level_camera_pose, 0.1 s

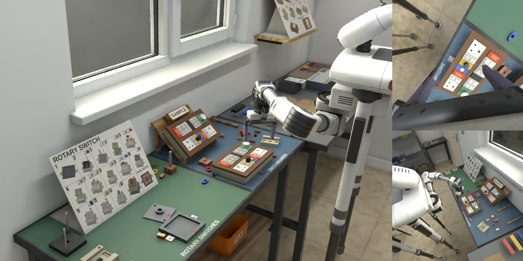R 292 787 1647, 0 100 0, -98 0 -20, 110. Base. Camera 971, 1 42 91, 100 -3 0
R573697662500600500402500480110 B500500500

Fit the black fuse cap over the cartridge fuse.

done
